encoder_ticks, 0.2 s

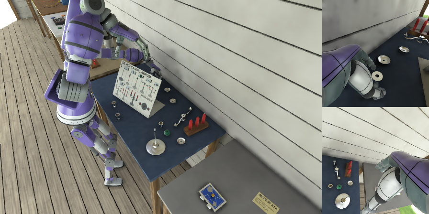R joints 152 51 -76 87 -82 115 -142, 356 -264 649, 0 0 -100, 100 0 0, 96, tips 15 -12 123, 21 106 124, 4 106 125, -13 107 122. L joints 44 55 -36 54 120 -60 -32, 482 374 63, -12 -63 -77, -98 18 0, 34, tips 15 -13 124, 15 -81 126, 6 -44 75, -10 -40 67. Torso joints 525. Base. Camera 424 -980 1035, 5 72 -70, 100 -8 -1
3772,2632,1185,3038,1114,3354,437,96,15,-12,123,21,106,124,4,106,125,-13,107,122,2543,2677,1641,2661,3410,1364,1687,34,15,-13,124,15,-81,126,6,-44,75,-10,-40,67,525,0,0,2048

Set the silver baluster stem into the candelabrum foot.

3772,2632,1185,3038,1114,3355,437,96,15,-12,123,21,106,124,4,106,125,-13,107,122,2543,2677,1641,2661,3410,1363,1687,27,15,-18,124,15,-76,126,6,-44,75,-10,-41,66,525,0,0,2048
